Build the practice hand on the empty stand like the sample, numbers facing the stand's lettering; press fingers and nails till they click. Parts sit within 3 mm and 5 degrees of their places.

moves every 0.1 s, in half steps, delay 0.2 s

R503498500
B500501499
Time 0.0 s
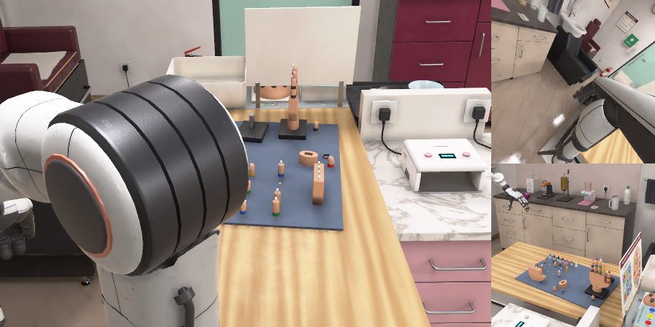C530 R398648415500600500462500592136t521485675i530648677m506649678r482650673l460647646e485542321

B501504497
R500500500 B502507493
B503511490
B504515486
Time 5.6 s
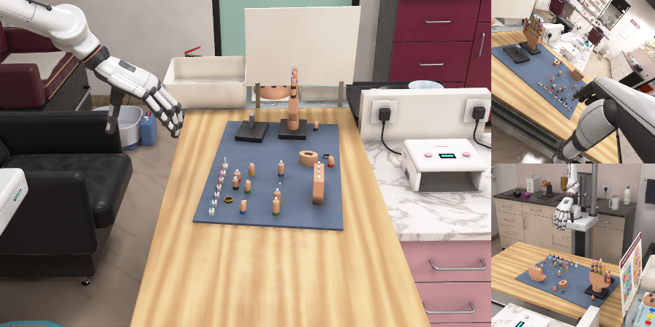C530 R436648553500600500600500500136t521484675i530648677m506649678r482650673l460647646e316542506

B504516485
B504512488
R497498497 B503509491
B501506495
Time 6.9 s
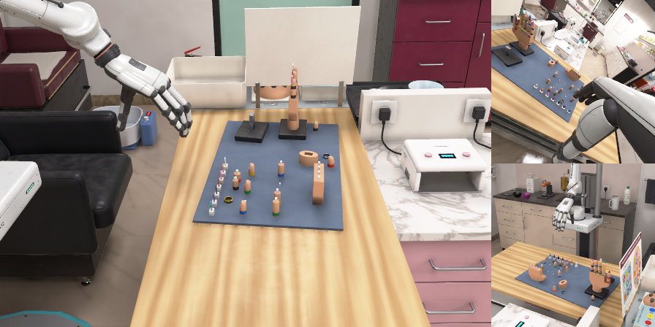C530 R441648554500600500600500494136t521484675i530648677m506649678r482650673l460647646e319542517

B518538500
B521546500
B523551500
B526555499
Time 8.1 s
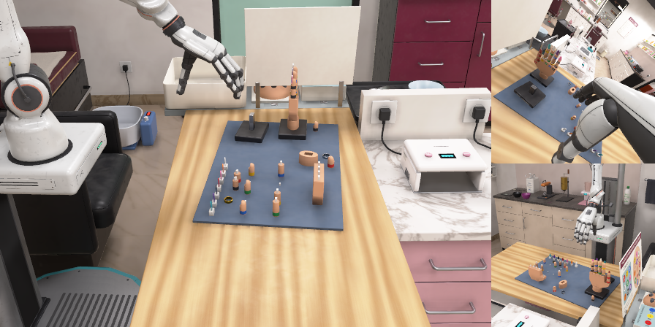C530 R474648613500600499600500494136t521484675i530648677m506649678r482650673l460647646e350542574

B506513500
hold
hold
hold
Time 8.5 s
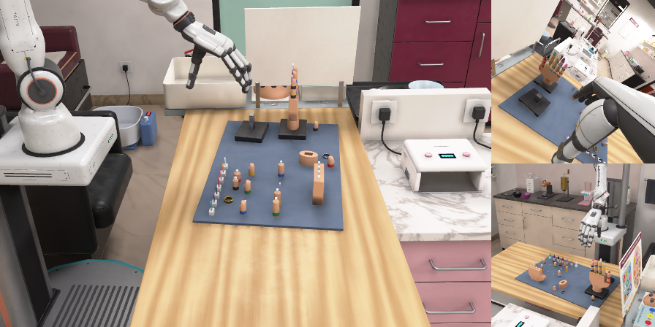C530 R478648622500600499600500494136t521484675i530648677m506649678r482650673l460647646e356542584

hold
hold
hold
hold
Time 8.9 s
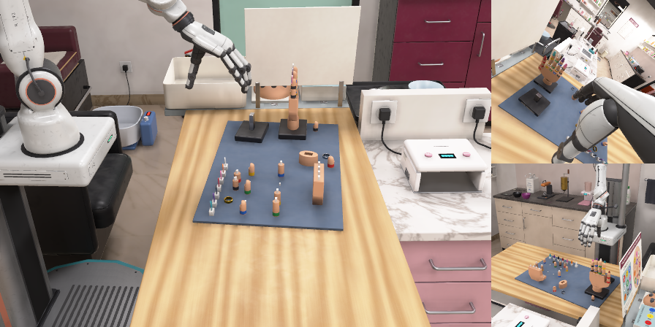C530 R478648621500600500600500494136t521484675i530648677m506649678r482650673l460647646e355542584

hold
R499498499
Re496508498
Re495514497
Re492518497
Re492522497
Re492526497
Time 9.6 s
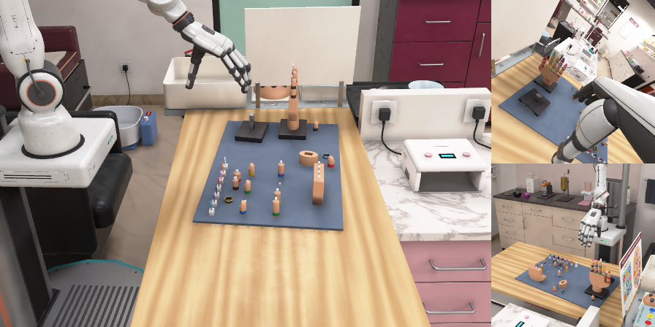C530 R478648621500600500600500493136t521484675i530648677m506649678r482650673l460647646e355544584

R499498499e490528495
Re490530495
Re489536497
Re489538497
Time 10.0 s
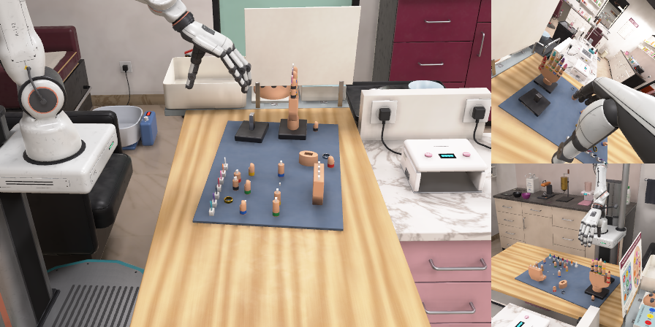C530 R478648621500600500600500494136t521484675i530648677m506649678r482650673l460647646e353549583

R499498499e490540495
Re492542497
Re492542497
Re492542497
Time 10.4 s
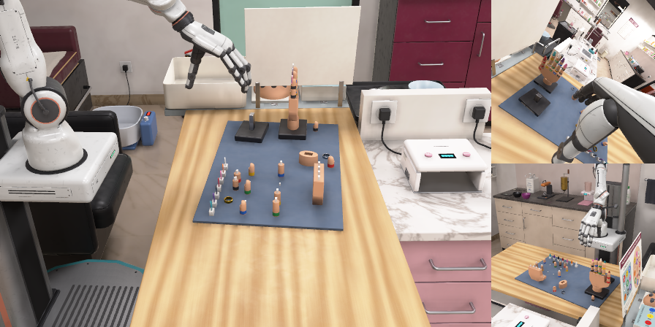C530 R478648621500600500600500493136t521484675i530648677m506649678r482650673l460647646e350557582

Re493542498
Re496542498
Re496542498
Re496542498
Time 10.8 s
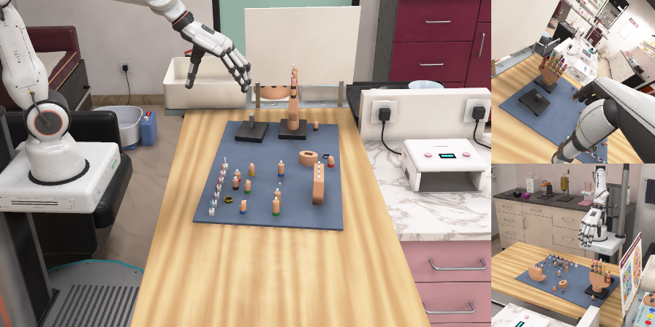C530 R478648621500600499600500494136t521484675i530648677m506649678r482650673l460647646e349566581

Re496542498
Re497542500
R499500499e499542499
Re500542500
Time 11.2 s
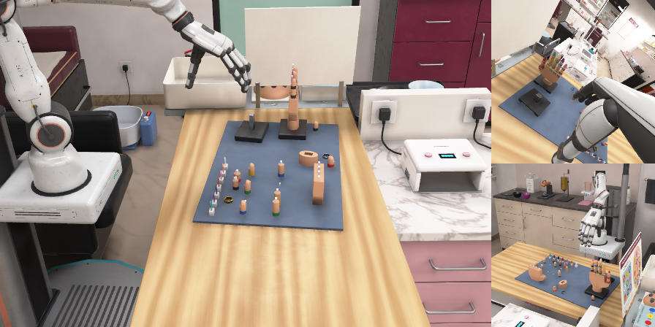C530 R478648621500600499600500493136t521484675i530648677m506649678r482650673l460647646e348576581

Re500542500
Re501542501
Re503540500
Re504534502
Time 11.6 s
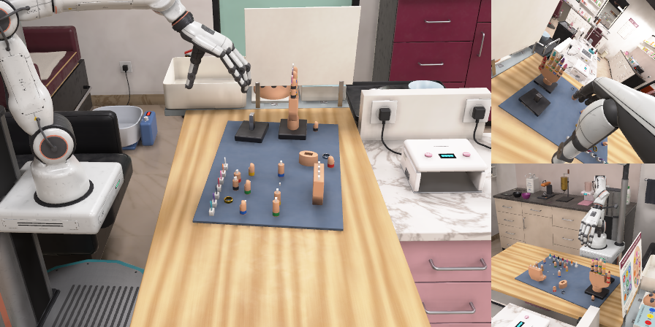C530 R478648621500600499600500493136t521484675i530648677m506649678r482650673l460647646e347585581

Re503526500
R499500499e501520501
Re501516501
hold
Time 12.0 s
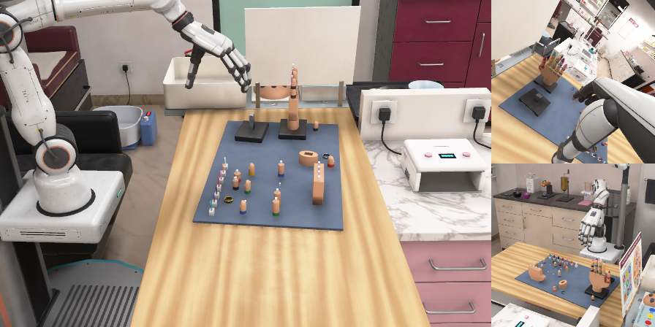C530 R478648621500600499600500493136t521484675i530648677m506649678r482650673l460647646e348592581

Re501510501
hold
hold
hold
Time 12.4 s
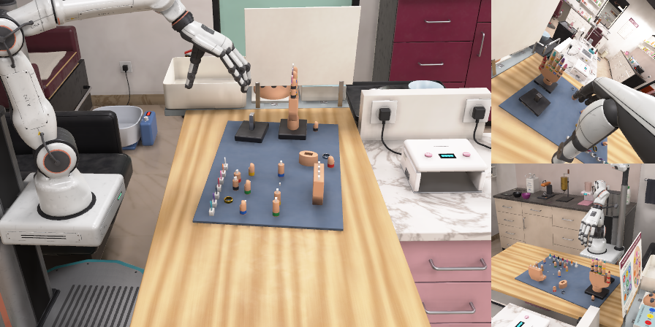C530 R478648621500600499600500494136t521484675i530648677m506649678r482650673l460647646e348595581

hold
hold
Ri499500500m500493500r500499500
Ri496500500m500459494r500474501l501492504
Ri494500500m501425465r501432485l504456509
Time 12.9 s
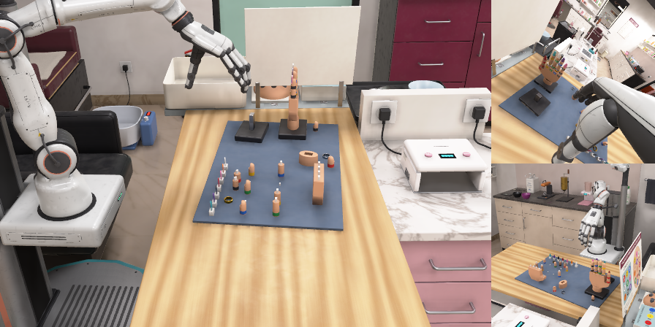C530 R478648621500600499600500494136t521484675i530648677m506649678r482650673l460647646e348596581

Ri493500499m503431440r503415443l509417484
Rm504463441r503445429l509423442
Rm502490466r502481450l505464438
Rr501498483l500496461
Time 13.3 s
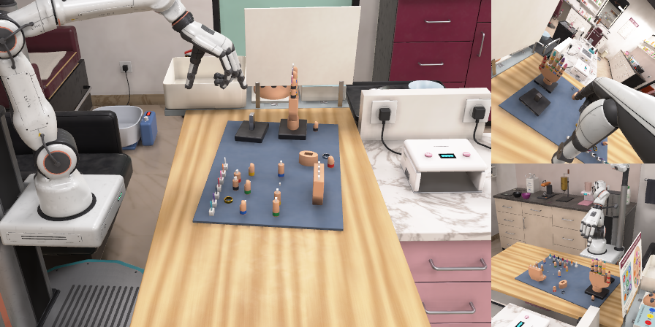C530 R478648621500600499600500493100t521484675i522645677m508566627r484562632l467572641e348596581

Rl500501491
Rr500501493l501500495
Rr500502494 B500501499
Rr500501496 B501504498
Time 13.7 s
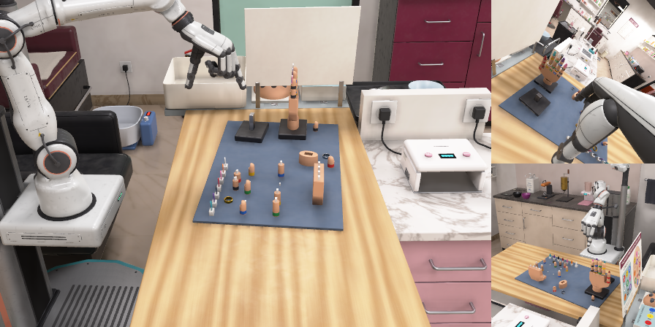C530 R478648621500600499600500494097t521484675i521643678m509562606r486556600l470555589e348596581

Rr500500499 B502507498
B503507498
hold
hold
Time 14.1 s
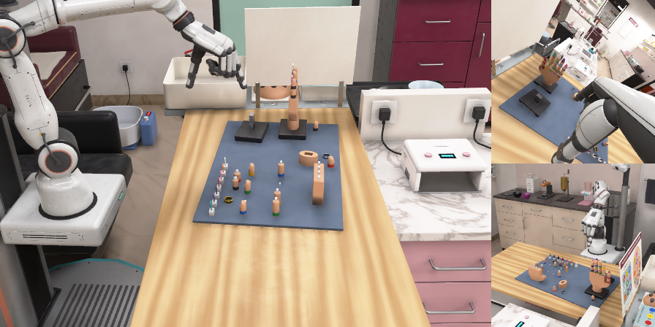C530 R479648622500600499600500493097t521484675i521643678m509562606r486557594l470555585e348596583

hold
hold
hold
hold
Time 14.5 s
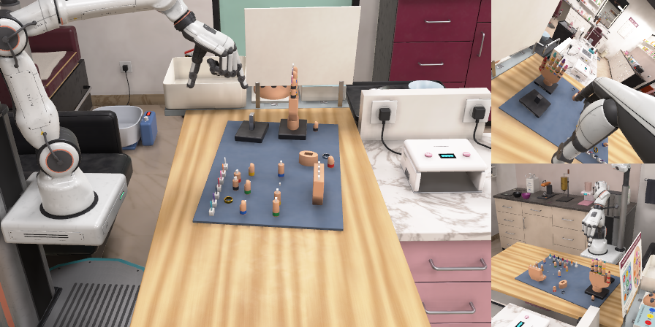C530 R479648623500600499600500493097t521484675i521643678m509562606r486557594l470555585e349596583

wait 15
R499500499
Re499490499
Re499480499
Re497472500
Re497470500
R499502499e497466500
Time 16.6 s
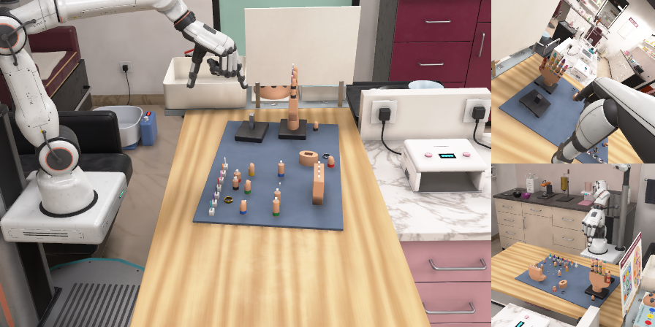C530 R479648623500600499600500493097t521484675i521643678m509562606r486557594l470555585e349594583

Re499462499
Re500458500
Re500460500
R501498499e500462500
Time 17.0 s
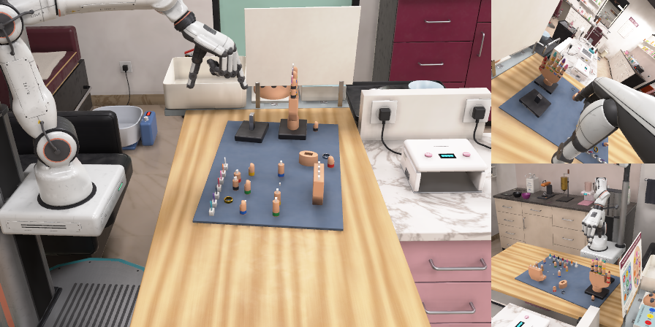C530 R479648623500600499600500493097t521484675i521643678m509562606r486557594l470555585e348586583

Re501464501
Re500468500
R499498499e500474500
Re500482500
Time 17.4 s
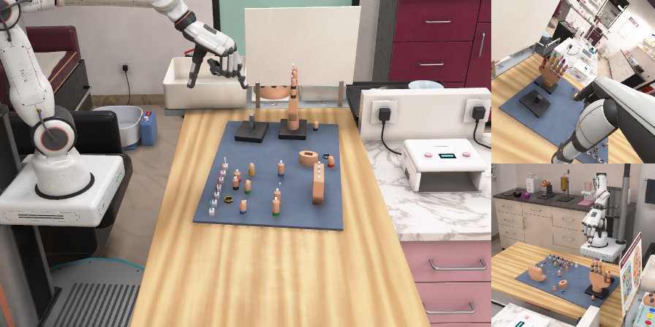C530 R479648623500600499600500493097t521484675i521643678m509562606r486557594l470555585e349578583

hold
hold
hold
hold
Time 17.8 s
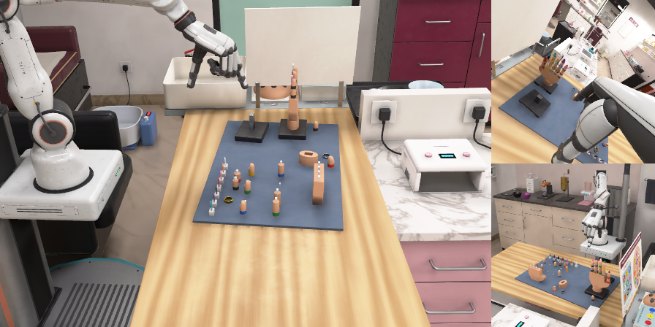C530 R479648623500600499600500493097t521484675i521643678m509562606r486557594l470555585e349573583

R504498496500496500500t500503501i500498500
R513498494500492500500t500508501i500493500
R528504489500488500500t500511501i500492499
R542512484500482500500t500512501i500493499
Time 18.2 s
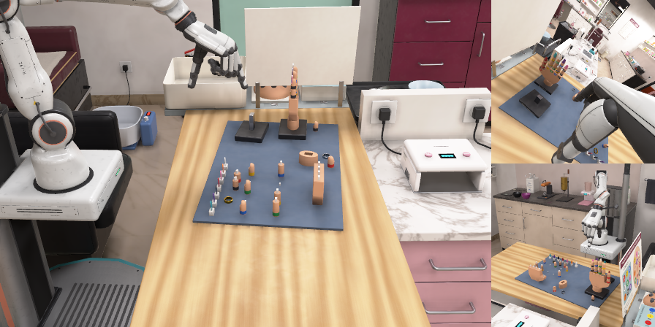C530 R480648622500600499600500495093t522486676i521639679m509562606r486557594l470555585e349574583

R561522478500474497500t500512500i500491499
R572528473502470496500t500511500i500488500
R578532470503466497500t500510500i500488500
R580532469502464496500t500511500i500487498
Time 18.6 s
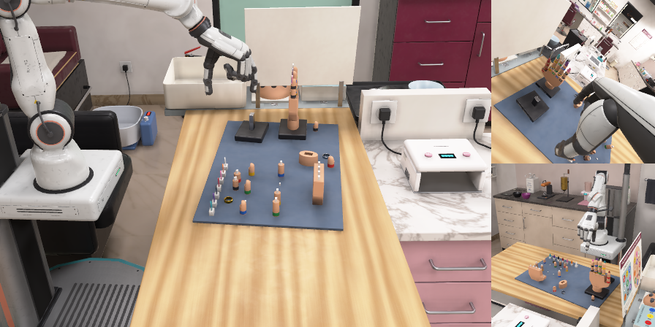C530 R491651619501600499599500511070t522503677i521627678m509562606r486557594l470555585e356573587

R578534470502464496500t500510500i500488492
R575534473502464496500t500509499i500491490
R575536473503462497500t500508495i500495491
R572538473503462497500t500509488i500497493
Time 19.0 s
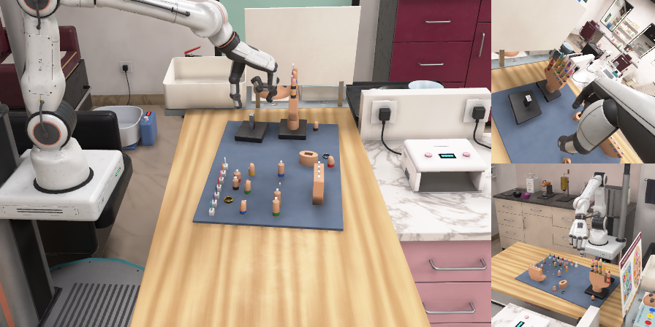C530 R508659612501600499593499537048t522516677i522609672m509562606r486557594l470555585e374573590

R572540473504464496500t501509494i500496499m500500499r500500499l500500499
R572542473504464496500t501518503i503483495m500500496r500501496l500501497
R572544473503462497500t500498501i500501499m500499500r500501500l500501500
R571548474503462497500t499500493i499503500m500500501r500500501
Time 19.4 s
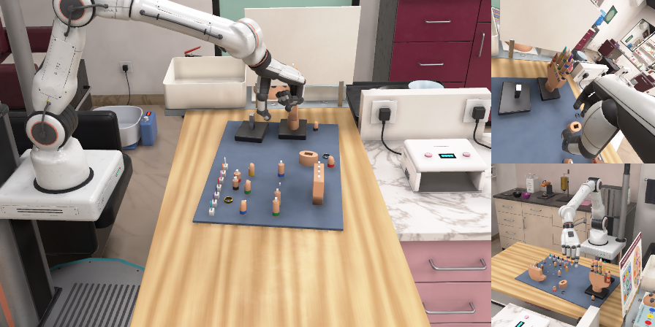C530 R524668606502600501579498562033t523528669i522603665m509562605r486557593l470555584e396579588

R569554475503466497500t500511493i501494498m500500498r500500499l501500499
R562556476503470497500t502526491i504477491m500500495r500500496l501501496
R548554481503474497500t502519495i503483493r500500496
R532548488501480499500t499484500i498515504m500500504r500500503l500499502
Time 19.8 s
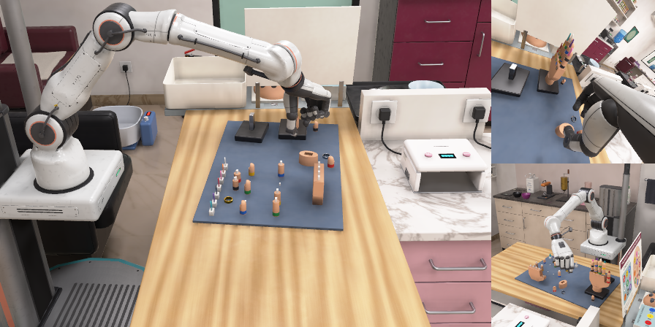C530 R540680601502600503559497581017t522539665i524594662m509562603r486558592l470556583e419593583

R516532494501488499500t499481494i498518500m500500503r500500503l500500502
R506520497500494497500t498481500i497517505m500500503r500500503l500500502
R500508497500498497500t497492501m500500502l500499501
Ri499504504
